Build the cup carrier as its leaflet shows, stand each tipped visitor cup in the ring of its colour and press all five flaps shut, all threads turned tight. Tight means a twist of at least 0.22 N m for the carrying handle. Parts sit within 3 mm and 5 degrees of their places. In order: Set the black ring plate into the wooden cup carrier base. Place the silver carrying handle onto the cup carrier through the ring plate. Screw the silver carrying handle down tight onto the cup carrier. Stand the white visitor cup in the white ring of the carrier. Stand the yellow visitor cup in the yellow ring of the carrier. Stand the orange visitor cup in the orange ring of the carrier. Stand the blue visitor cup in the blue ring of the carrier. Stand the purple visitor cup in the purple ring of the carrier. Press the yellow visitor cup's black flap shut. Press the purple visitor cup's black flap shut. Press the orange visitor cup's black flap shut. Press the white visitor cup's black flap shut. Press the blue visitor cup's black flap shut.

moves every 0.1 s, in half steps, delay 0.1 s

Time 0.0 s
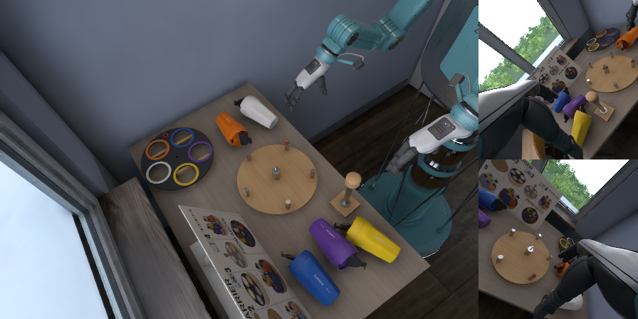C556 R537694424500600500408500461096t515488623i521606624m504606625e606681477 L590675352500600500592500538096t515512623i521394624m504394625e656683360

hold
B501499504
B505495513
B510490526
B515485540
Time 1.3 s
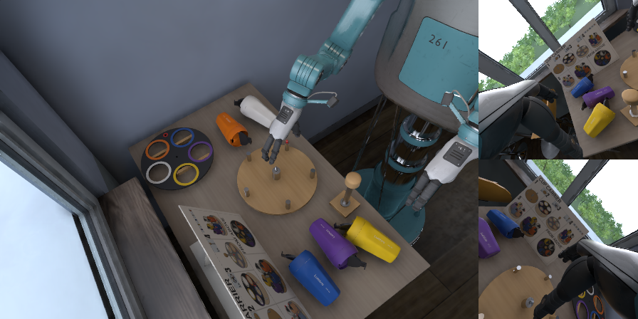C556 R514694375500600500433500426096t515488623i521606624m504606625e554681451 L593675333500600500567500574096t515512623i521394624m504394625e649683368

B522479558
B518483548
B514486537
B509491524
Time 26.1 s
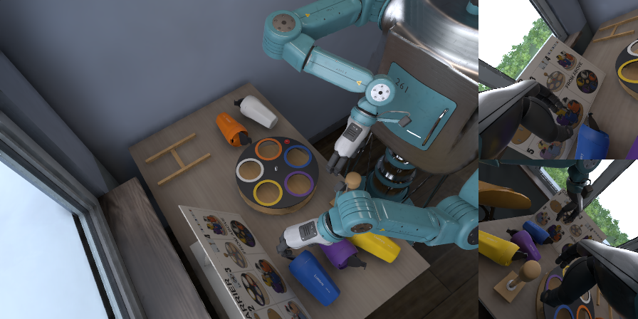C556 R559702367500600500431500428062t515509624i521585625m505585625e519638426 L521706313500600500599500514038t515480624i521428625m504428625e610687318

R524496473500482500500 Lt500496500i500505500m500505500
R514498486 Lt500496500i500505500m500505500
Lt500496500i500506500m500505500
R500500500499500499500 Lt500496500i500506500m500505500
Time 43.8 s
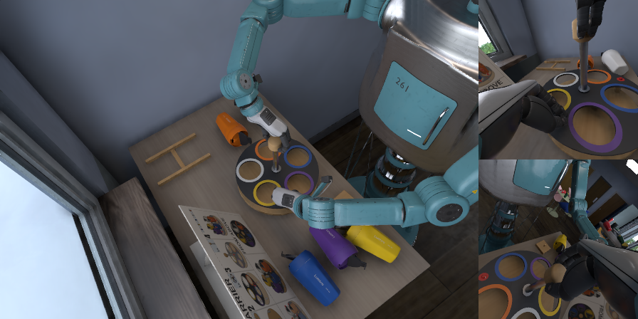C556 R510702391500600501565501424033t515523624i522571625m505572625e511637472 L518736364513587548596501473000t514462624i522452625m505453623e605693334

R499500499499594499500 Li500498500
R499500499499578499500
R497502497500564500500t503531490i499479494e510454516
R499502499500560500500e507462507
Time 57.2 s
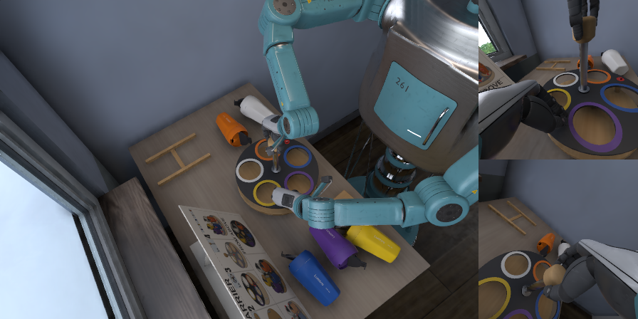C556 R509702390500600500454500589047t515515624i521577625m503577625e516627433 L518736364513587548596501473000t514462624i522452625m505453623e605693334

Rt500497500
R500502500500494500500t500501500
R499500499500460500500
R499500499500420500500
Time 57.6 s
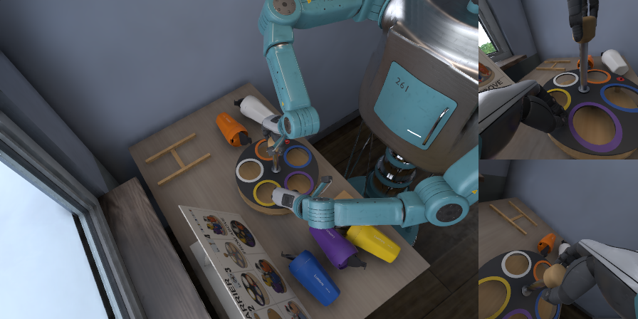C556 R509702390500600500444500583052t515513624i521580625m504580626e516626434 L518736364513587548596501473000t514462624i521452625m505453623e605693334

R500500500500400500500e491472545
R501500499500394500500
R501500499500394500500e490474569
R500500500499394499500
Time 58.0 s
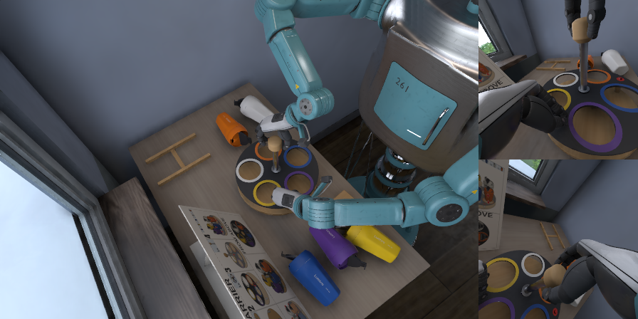C556 R510702390500600500402500521052t515513624i521580625m504580626e514621446 L518736364513587548596501473000t514462624i521452625m505453623e605693334

R503500500499394499500
R503500500499394499500e492516609
R500500500499394499500e496534619
R499500501499396499500
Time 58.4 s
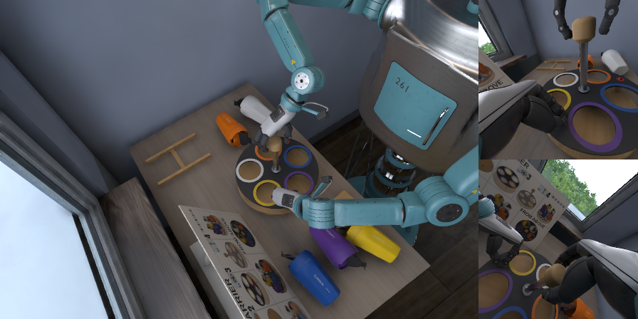C556 R510702390501600501416501445052t515513624i521580625m504580626e512623468 L518736364513587548596501473000t514462624i521452625m505453623e605693334

R497500503497402500500 Li501498500
R499502501499410499500e512482541
R497500500499432499500
R494498497497466500500 Li500497500
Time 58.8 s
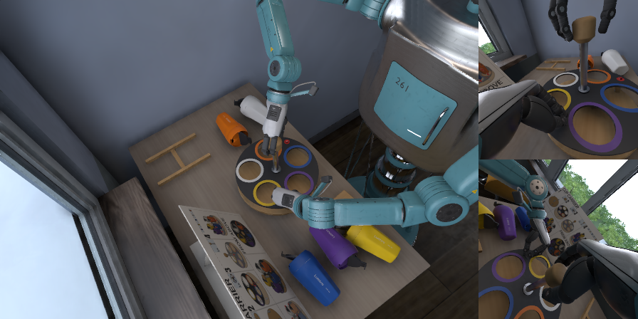C556 R510702390500600500466500406052t515513624i521580625m504580626e515621478 L518736364513587548596501473000t514462624i522452625m505453623e605693334

hold
hold
Rt500505500i500495500m500495500 Li500498500
Rt500511500i500489500m500489500
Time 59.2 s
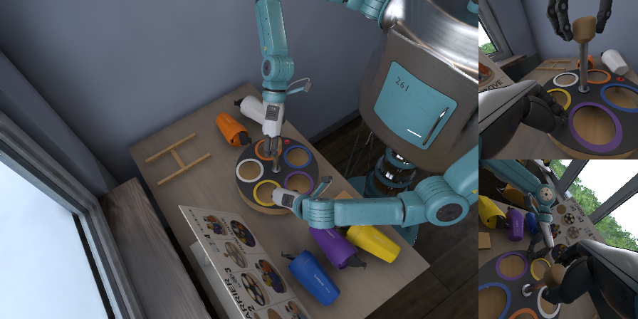C556 R510702390500600500470500405050t515514624i521579625m504579626e515621478 L518736364513587548596501473000t514462624i521452625m505453623e605693334

Rt500512500i500488500m500488500
Rt500507499i500496499m500498499
Rt501518495i500489497m500496497
Rt503531490i500481494m500492496 Lt500497499
R500500500500516500500t503533489i499479494m500490497 Li501498500
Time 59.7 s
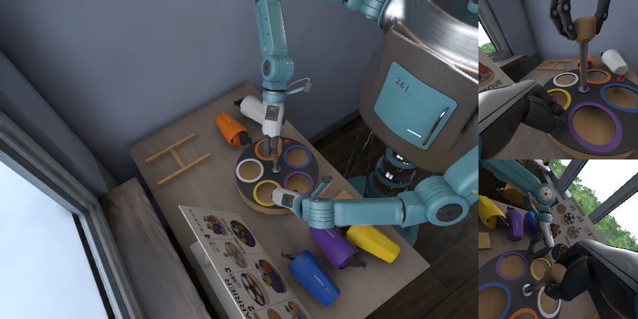C556 R510702390500600500470500405034t515523624i521572625m504572624e515621478 L518736364513587548596501473000t514462624i521452625m505453623e605693334

R501500499503554500500t503531490i499478494m501489498e490548507
R499500499500586500500t502523494i499483496m501492499
R496500499500602500500t504525492i499482495m501491497
R497500497500606500500t504529490i499480494m500490496
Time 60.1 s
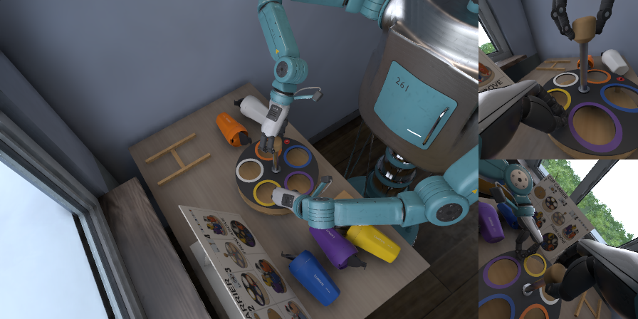C556 R510702390501600500425501434034t515523624i522571625m505571625e512629474 L518736364513587548596501473000t514462624i522452625m505453623e605693334

R497500497501608501500t504533488i499478493m500489496e488504402
R496500499501608501500t504534488i499478493
R497500500501606501500e503496395
R497500500500606500500 Lt501496499
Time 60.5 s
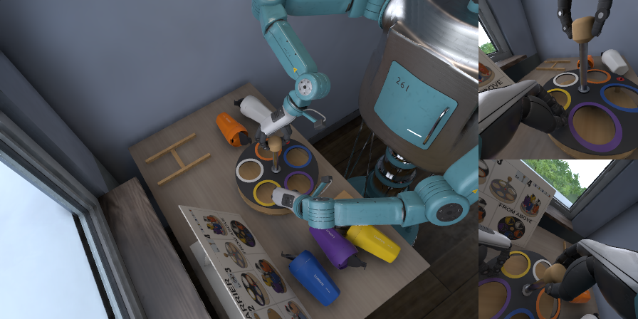C556 R510702390500600499400501506033t515523624i522571625m504571625e511630454 L518736364513587548596501473000t514462624i522452625m505453623e605693334

R497500500501608499500e512512415
R497500500501608499500e517496421
R499500501503606500500t505532489i498479494m500490497e523474427
R499500501501594501500e522474442
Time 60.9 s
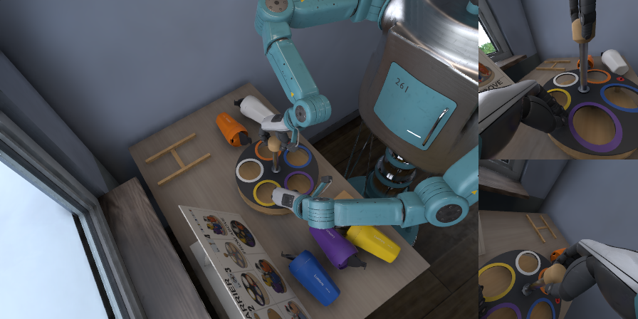C556 R510702390501600500434501575033t514523624i522571625m504571625e515629437 L518736364513587548596501473000t514462624i522452625m505453623e605693334

R499500501501554501500
R499500501500518500500
Rt504531490i499480494m501491498
hold
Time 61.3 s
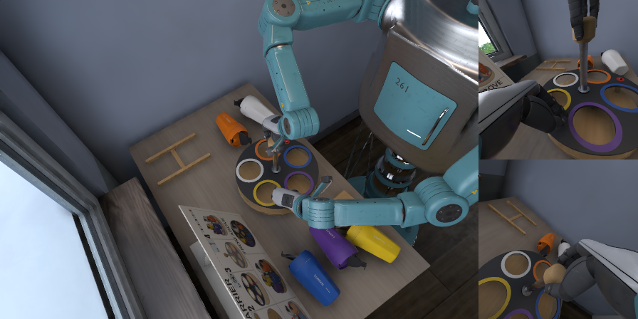C556 R510702390500600500454500589034t515522624i521571625m504571625e516628433 L518736364513587548596501473000t514462624i522452625m505453623e605693334

Rt502520495i500487497m500494499
Rt500505499i500497499m500498499
Rt500499500i500501500m500501499
Rt500499500i500502500
R499500499t500499500i500502500m500502500
Rt500499500i500502500m500503500
Rt500493499i500506500m500507500
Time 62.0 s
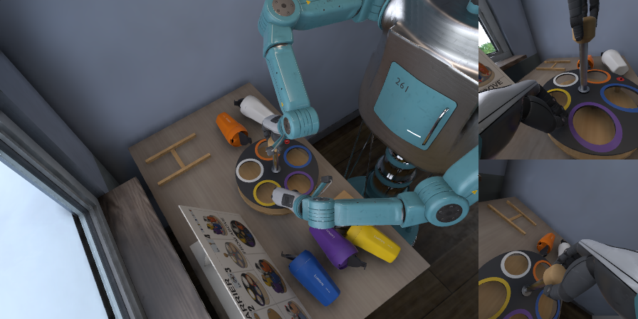C556 R509702390500600500454500589039t515519625i521573625m504573625e516628433 L518736364513587548596501473000t514462624i522452625m505453623e605693334

Rt500492499i500507500m500508500
Rt500495500i500505500m500505501
hold
R500500500500486500500
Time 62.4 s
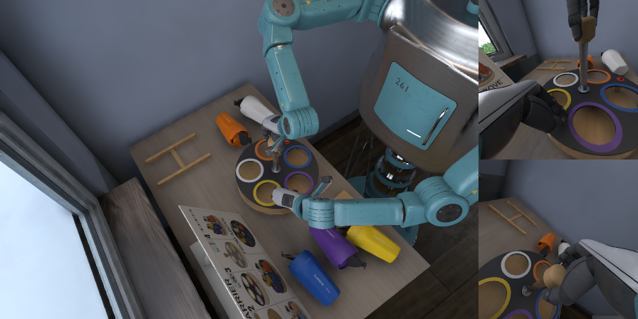C556 R509702390500600500454500589053t515512624i521580625m504580625e516628433 L518736364513587548596501473000t514462624i522452625m505453623e605693334

R500500500500448500500t500501500
R499500499500412500500e494470534
R501500499500396500500
R501500499500394500500
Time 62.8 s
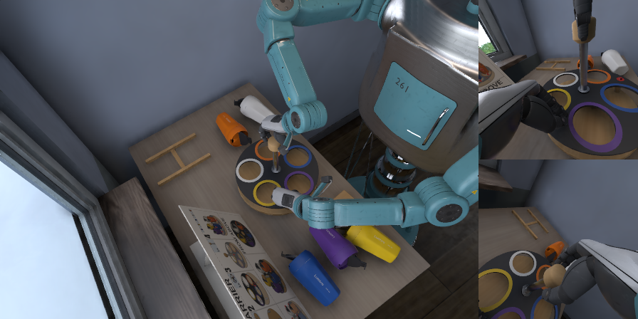C556 R509702390500600500420500560052t515513624i521580625m504580626e515623440 L518736364513587548596501473000t514462624i522452625m505453623e605693334

R500500500500394500500e488478576
R500500500499394499500
R503500500499394499500
R503502500499394499500e495516609
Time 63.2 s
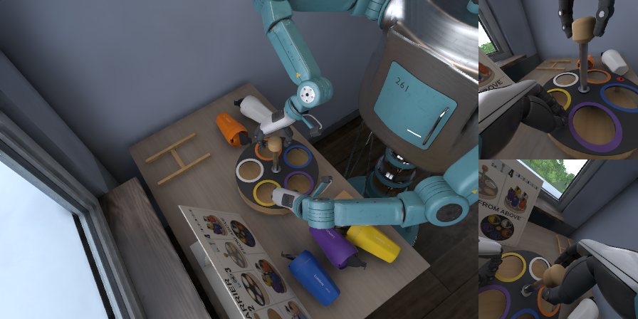C556 R510702390501600500401501486052t515513624i521580625m504580626e513621457 L518736364513587548596501473000t514462624i522452625m505453623e605693334

R500500500500394500500e499532613
R499500501500398500500
R497500503499406499500
R499502501499412499500e513480535
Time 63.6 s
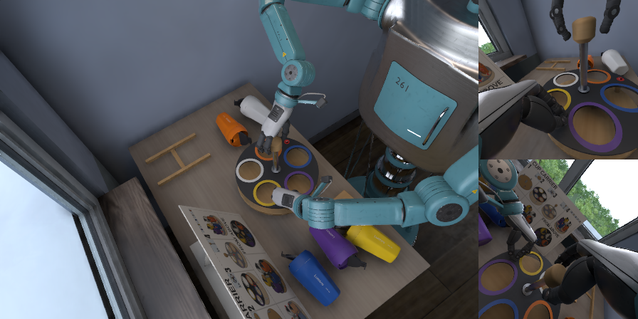C556 R511702390500600501439501421052t515513624i521580625m504580626e514624476 L518736364513587548596501473000t514462624i522452625m505453623e605693334

R496500499497440500500
R494498497497476500500
hold
Rt500501500i500499500m500498500
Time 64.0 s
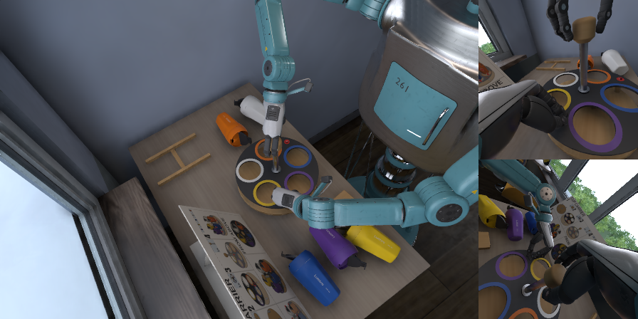C556 R510702390500600500470500405052t515513624i521580625m504580626e515621478 L518736364513587548596501473000t514462624i522452625m505453623e605693334

Rt500507500i500493500m500493500
Rt500512500i500488500m500488500
Rt500511500i500489500m500494500 Li500497500
Rt500503500i500495500m500494500 Li500497500
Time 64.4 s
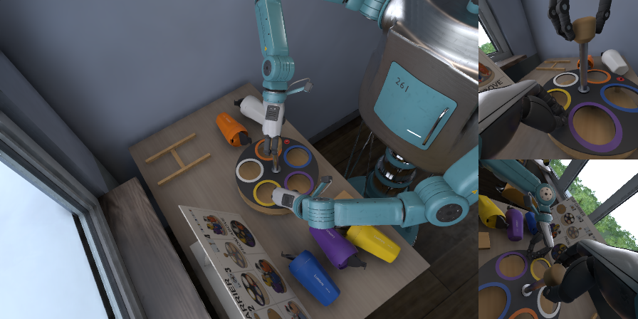C556 R510702390500600500470500405037t515520624i521572625m504572626e515621478 L518736364513587548596501473000t514462624i522452625m505453623e605693334

Rt501507499i500495499m500497499
Rt502520495i499487496m501492497
Rt503533489i499479493m501489495
Rt503533488i499479493m501489495
R500502500501526499500t503534488i499477493m500487496e496526507
R500502500501566499500e489554503
R499500499500594500500
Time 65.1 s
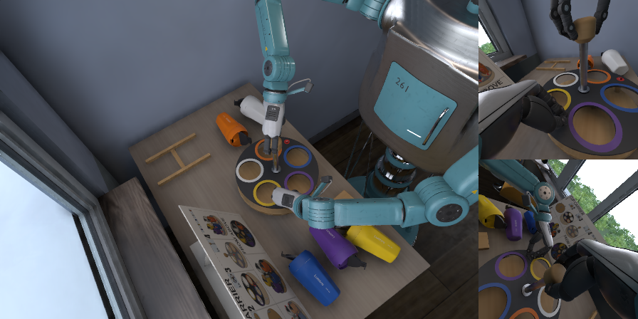C556 R510702390501600501457501410033t514523624i522570625m504571625e514627478 L518736364513587548596501473000t514462624i521452625m505453623e605693334

R497500500499604501500t504532489
R499502499500606500500t504530490i499479494e486512412
R496502499500608500500t503528491i499480494m501488496
R497500500500608500500t503527492i499482495m501489497e498502395
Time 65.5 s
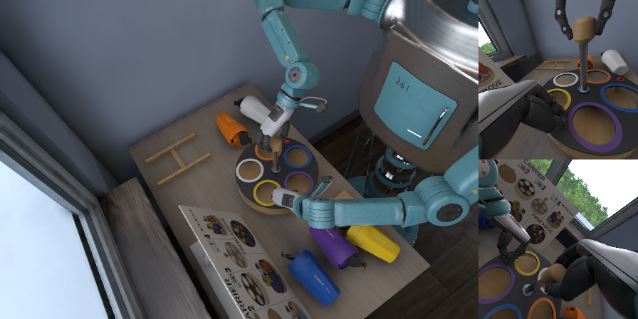C556 R510702390501600500407501463033t515522624i522570625m503570625e511631463 L518736364513587548596501473000t514462624i521452625m505453623e605693334

R497500500503608500500t503526492i498483495m501490497e505498397
R499502499503606500500t503525493i498484496m500491497
R499502499501606501500t502525493e512512421
R499502501500606500500t502524493e520482421
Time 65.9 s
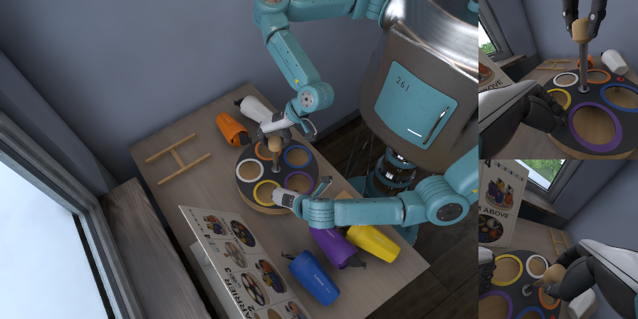C556 R510702390500600500408500540033t515522624i521570625m504570626e513632444 L518736364513587548596501473000t514462624i521452625m505453623e605693334

R499502501501606499500e524466428
R499500501500584500500t502525493e520474446
R500500500500542500500t503527492i500483495m501491497
Rt503528492i499482495m501490497
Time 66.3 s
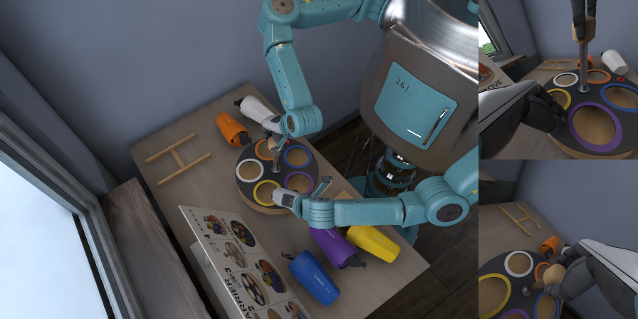C556 R509702390500600500453500588033t515522624i521570625m503570625e516627433 L518736364513587548596501473000t514462624i521452625m505453623e605693334

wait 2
Rt501515497i500491498m500495499 Lt500497498
Rt499500500i501500500m500499500
Rt500499500i501501500m500501500
Rt500499500i500501500m500502500 Lt500497499
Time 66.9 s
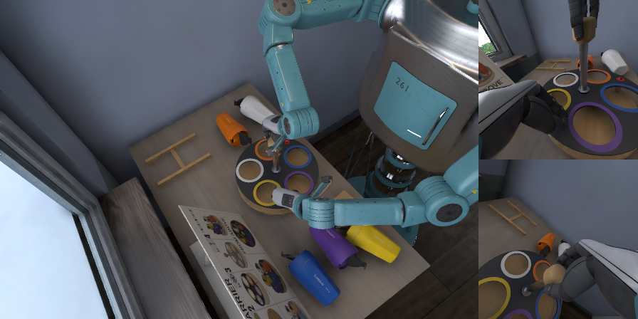C556 R510702390500600500454500589037t515519624i522572626m504571626e516627433 L518736364513587548596501473000t514462623i521452625m505453623e605693334

Rt500499500i500502500m500502500
Rt500498500i500502500m500503500
Rt500492500i500508500m500508500
Rt500494500 Lt500496499
hold
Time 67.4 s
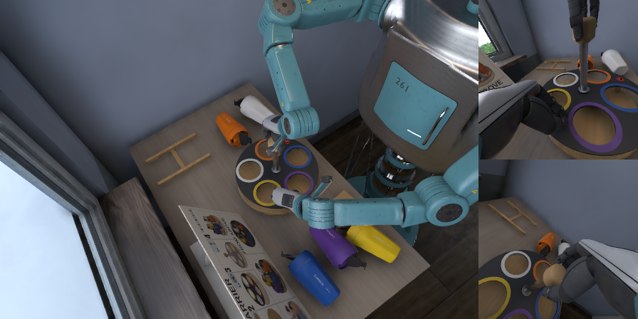C556 R510702390500600500454500589050t515514625i522579626m503579626e516627433 L518736364513587548596501473000t514462623i521452625m505453623e605693334

Rm501502499
hold
R499500499
R499500499500476500500 Li500498500
R499500499500436500500e496478524
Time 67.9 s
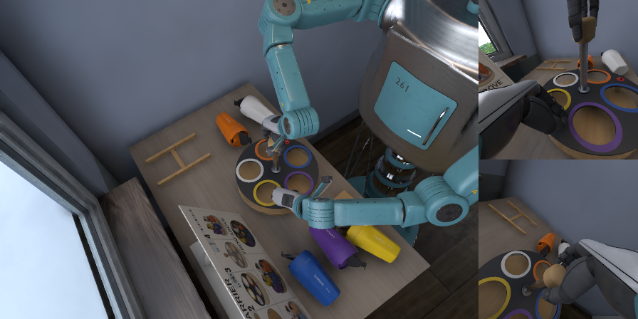C556 R509702390500600500448500585053t515513624i522580626m504580625e516627433 L518736364513587548596501473000t514462623i521452625m505453623e605693334

R500500500500406500500
R501500499500394500500t500501500e490468555
R500500500500394500500
R500500500500394500500e490476578
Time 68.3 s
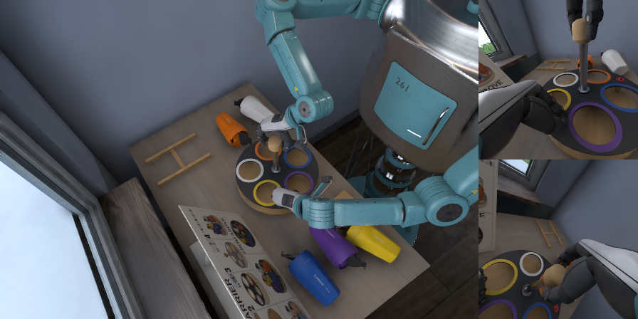C556 R509702390500600500404500528052t515513624i522580626m504580625e514621444 L518736364513587548596501473000t514462623i521452625m505453623e605693334

R501502499499394499500
R501500499499394499500e489510609
R501500501499396499500e492532620
R500500503499398499500e501538612
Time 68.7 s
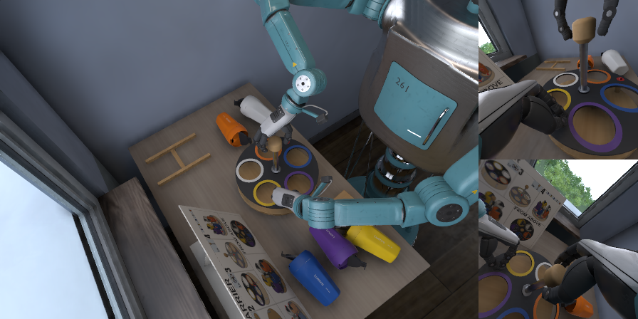C556 R510702390501600501412501452052t515514624i522580626m504580625e512622465 L518736364513587548596501473000t514462623i521452625m505453623e605693334

R499500501497402500500e508530596
R497500500497410500500
R497502500500420500500
R496500499499448499500
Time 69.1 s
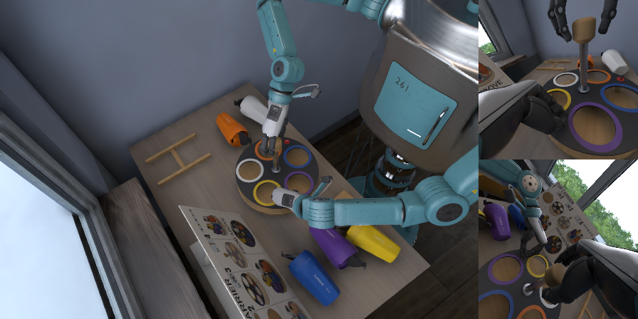C556 R511702390500600501461501408052t515514624i522580626m504580625e514624479 L518736364513587548596501473000t514462623i521452625m505453623e605693334

R496498499499478499500
hold
Rt500502500i499498500m500499500
Rt500505500i499495500m500495500
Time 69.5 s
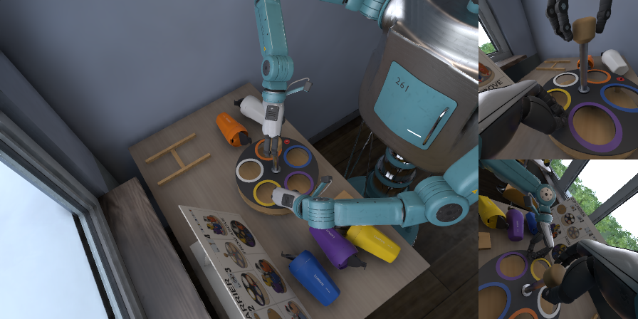C556 R510702390500600500470500404051t515514624i521580626m504580625e515623479 L518736364513587548596501473000t514462623i521452625m505453623e605693334

Ri500495500
Rt500505500i500494500m500495500
Rt500504500i500494500m500496500
Rt500504500i500494500m500496500
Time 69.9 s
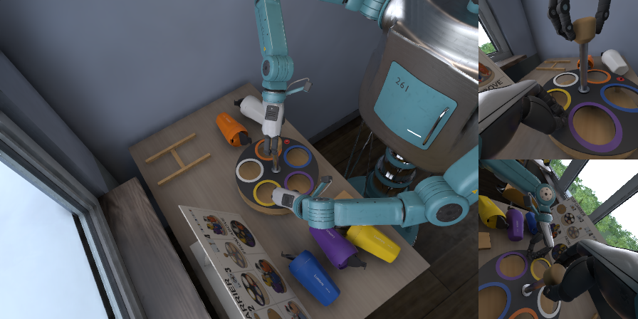C556 R510702390500600500470500405039t515519625i521573626m505574625e515623479 L518736364513587548596501473000t514462623i521452625m505453623e605693334

Rt500504500i500499500m500496500
Rt500499500m500496501
R500502500t500503499i500496499m499500500
Rt501517496i500486497m500496498
Rt502529492i499480495m500492497
Rt502529491i499480494m500491497 Li501497500
R500500500500502500500t502524493i499482495m500493498 Li501497500
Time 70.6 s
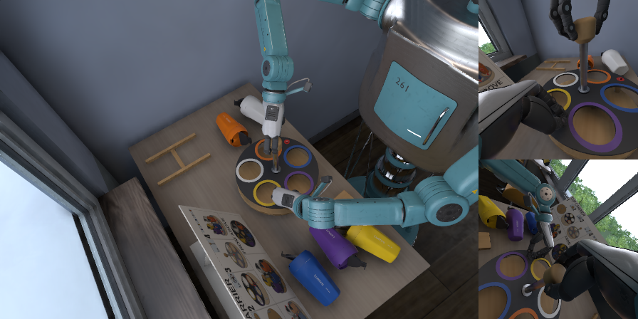C556 R510702390500600500470500405034t515522624i521571625m504571625e514623479 L518736364513587548596501473000t514462623i521452625m505453623e605693334

R500502500500526500500e497522503
R499502499500560500500 Li500497500
R497500500500580500500t503525493i499481495m501492498
R499500499500584500500t503528491i499479494m501491497
